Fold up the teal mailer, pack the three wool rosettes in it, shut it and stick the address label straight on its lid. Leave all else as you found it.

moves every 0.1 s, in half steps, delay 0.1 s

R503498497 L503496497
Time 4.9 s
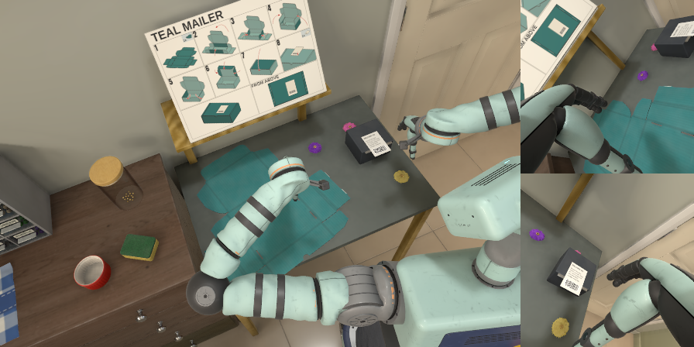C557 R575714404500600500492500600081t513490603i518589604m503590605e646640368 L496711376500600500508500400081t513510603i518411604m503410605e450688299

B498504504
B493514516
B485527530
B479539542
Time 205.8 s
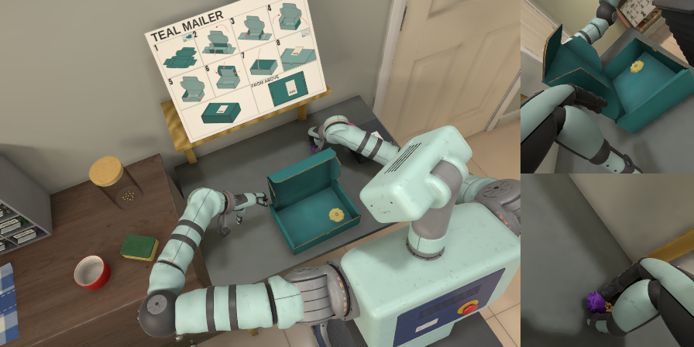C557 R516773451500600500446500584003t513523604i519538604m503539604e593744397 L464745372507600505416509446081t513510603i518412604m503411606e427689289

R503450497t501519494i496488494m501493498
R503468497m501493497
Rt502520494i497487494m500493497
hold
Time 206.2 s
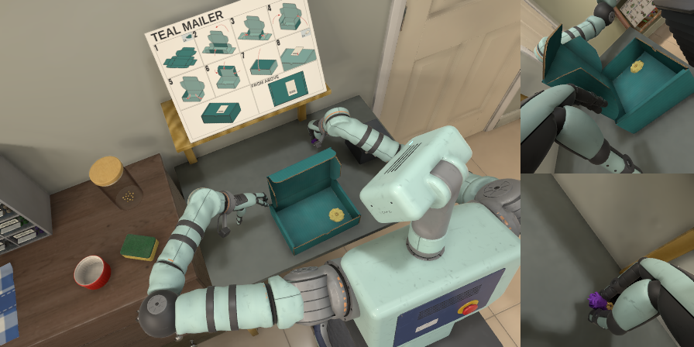C557 R517765451500600500446500584002t513523604i518538604m503538604e592742398 L464745372507600505416509446081t513510603i518412604m503411606e427689289

Rt502521493
hold
R504496498
R525488490500490500500
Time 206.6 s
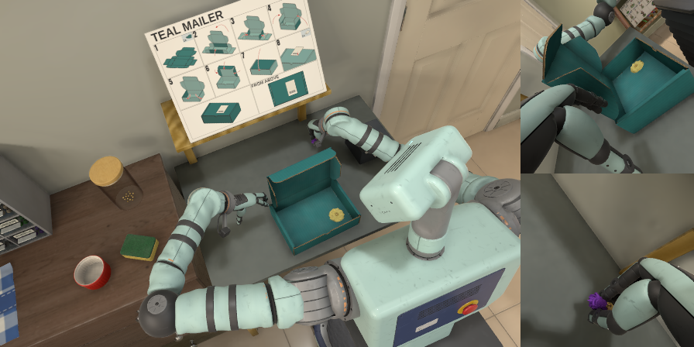C557 R517765451500600500446500584001t513523604i518537604m505537605e592742398 L464745372507600505416509446081t513510603i518412604m503411606e427689289

R555478477500478500500
R568474456500468500500
R567472437500462500500e575522494
R560470417500460500500
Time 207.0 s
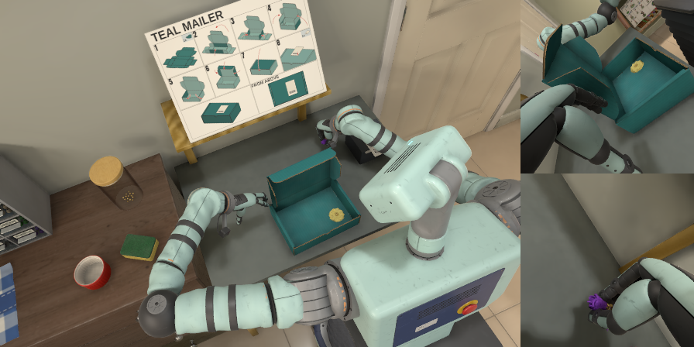C557 R528761444500600501431499573001t513523604i518537604m505537605e607748397 L464745372507600505416509446081t513510603i518412604m503411606e427689289

R554474401499458499500
R550476389497458500500
R550478387497460500500
R550478387497460497500
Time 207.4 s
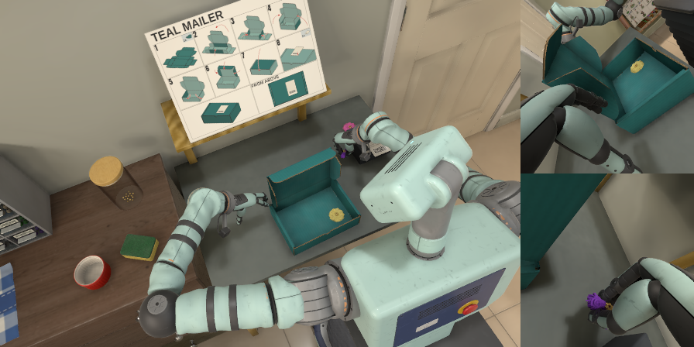C557 R539756422499600501413498548001t513524604i518537604m505537605e622751393 L464745372508600505416509446081t513510603i518412604m503411606e427689289

R549480388497460497500e552500487
R544482397497464500500e542500486
R535486410497466500500e534498492
R519490434497472497500e517496499
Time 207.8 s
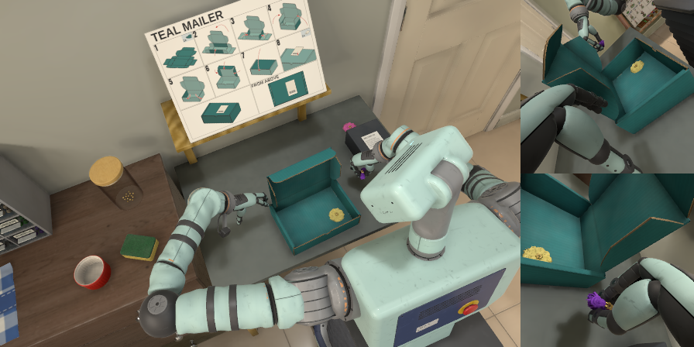C557 R549752399499600501403499522001t513524604i518537604m505537605e632751390 L464745372507600505416509446081t513510603i518412604m503411606e427689289

R505494459497478497500
R471496466497484500500
R435498461499488501500e430506515
R410500454500492500500e402508514
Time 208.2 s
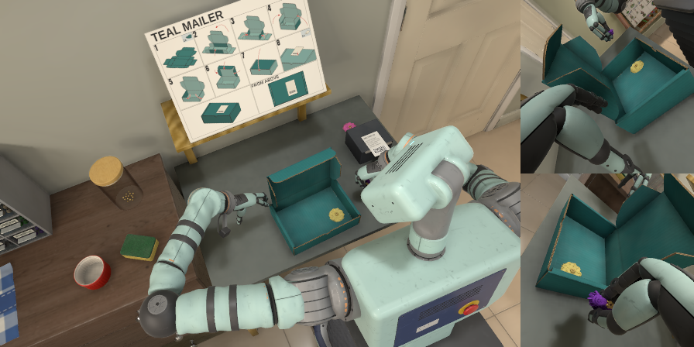C557 R546751390500600500400500507001t513524604i518537604m505537605e625751392 L464745372507600504416509446081t513510603i518412604m503411606e427689289

R395502449500494500500e388506505
R395502449500492500500e391504493
R402504450499492501500e403504483
R426518463500492503500e433512473
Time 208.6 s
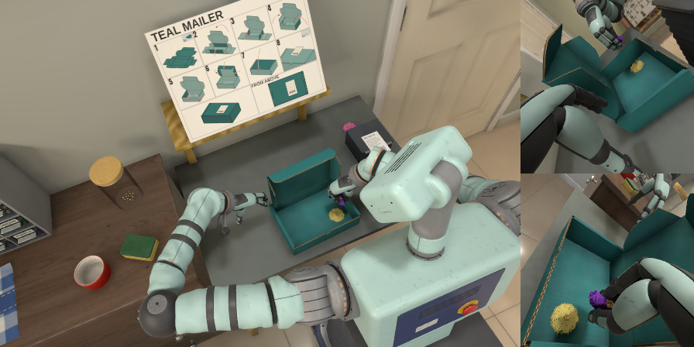C557 R523753379501600500400501501001t513524604i518537604m505537605e601752392 L464745372507600504416509446081t513510603i518412604m503411606e427689289

R452540479500492503500e473516473
R473558492499492501500e505514486
R487568499e520518483
R496562504500498503500
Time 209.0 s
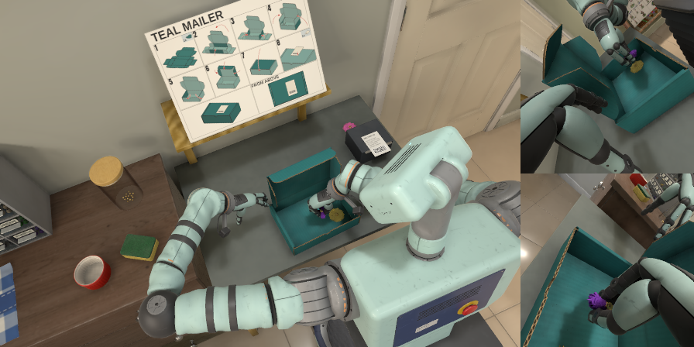C557 R513763375501600500400501495001t513524604i518537604m505537605e599755387 L464745372507600505416509446081t513510603i518412604m503411606e427689289

R500546503
R501532501
R500520500
R503510500
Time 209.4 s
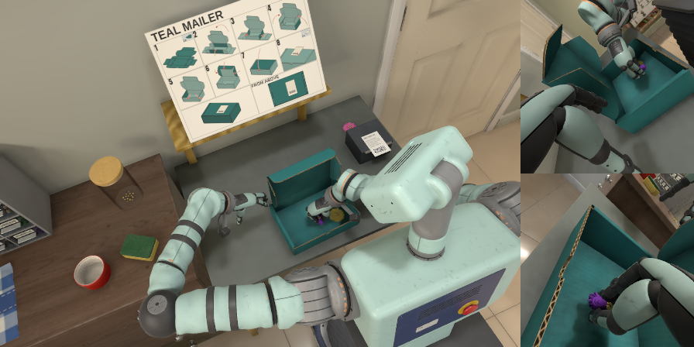C557 R512773376500600500400500495001t513524604i518537604m505537605e602758384 L464745372507600505416509446081t513510603i518412604m503411606e427689289

hold
hold
R501496499
Rt501515497i499496498m499499499
Rt500496501i501518504m499517503
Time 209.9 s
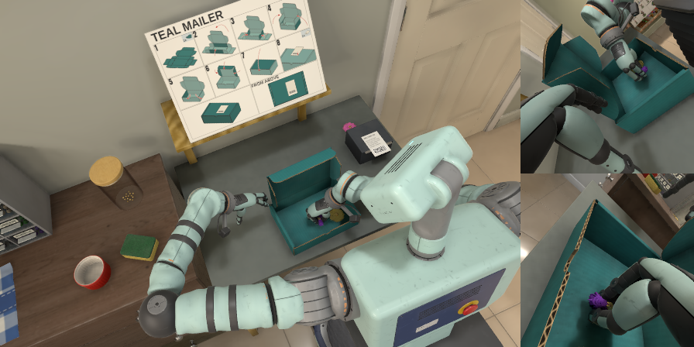C557 R512774376500600500400500495001t513524604i518537604m505538605e603758384 L464745372507600505416509446081t513510603i518412604m503411606e427689289

Rt499478501i501537503m500540502
Rt500473500i500539500m499540499
Rt500474498i497531496m498530495
Rt500486498i497515496m499512496
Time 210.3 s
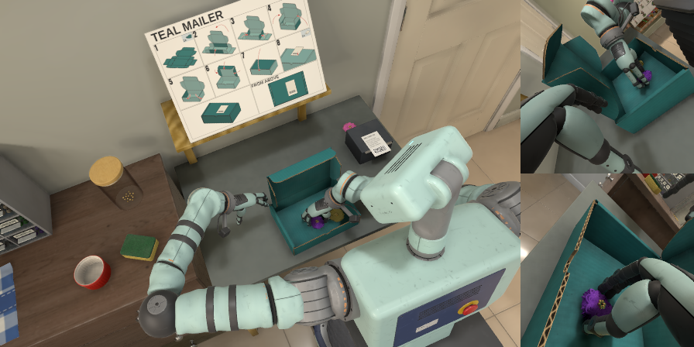C557 R512774376500600500400500495060t513503605i519575607m504576607e602758384 L464745372507600505416509446081t513510603i518412604m503411606e427689289

Rt500496499i499504499m499502499
Rt500502500i500498500
hold
Rm500499501
